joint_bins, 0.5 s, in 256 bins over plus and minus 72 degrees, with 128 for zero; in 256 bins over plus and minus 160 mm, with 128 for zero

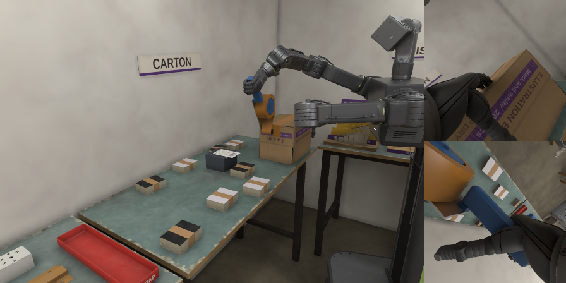R joints 114 1 -91 67 76 -62 -74, 644 105 391, 96 -11 -25, -11 68 -72, 34, tips 72 -19 79, 16 29 67, 5 28 66, -7 22 64, -17 23 64. L joints 88 7 -104 126 9 -74 93, 382 -169 166, 39 -36 -85, -60 59 -53, 81, tips 13 21 98, 18 -98 99, 4 -99 100, -10 -101 96, -23 -97 79. Torso joints 679. Base. Camera 402 1220 531, 31 -90 -30, -95 -31 -4

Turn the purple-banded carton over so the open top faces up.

139 159 142 150 134 133 135 107 128 128 128 128 128 128 128 128 128 128 128 128 128 128 128 139 168 131 150 137 146 119 255 128 128 128 128 117 124 128 115 125 128 128 128 128 128 128 128 128 128 128
